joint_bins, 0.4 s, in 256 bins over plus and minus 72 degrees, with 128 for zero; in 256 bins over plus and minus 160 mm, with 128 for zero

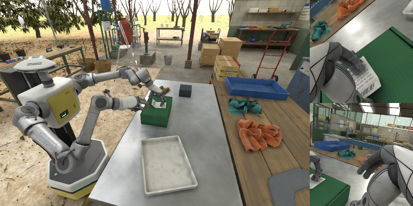R joints 61 29 -19 111 43 -79 53, 714 -46 211, 27 56 -78, 89 16 43, 56, tips 13 15 134, 26 87 136, 7 86 136, -11 44 71. L joints 84 52 -62 94 66 -83 60, 756 178 103, -6 0 -100, -100 0 6, 59, tips 13 -13 134, 25 -89 135, 7 -88 135, -11 -43 71. Torso joints 480. Base. Camera 956 -680 679, -20 81 -55, 97 23 -1

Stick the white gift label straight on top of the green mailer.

128 128 128 128 128 128 128 138 128 128 128 128 128 128 128 128 128 128 128 128 128 128 128 128 128 128 128 172 128 130 128 129 125 128 129 124 128 128 128 128 128 128 128 128
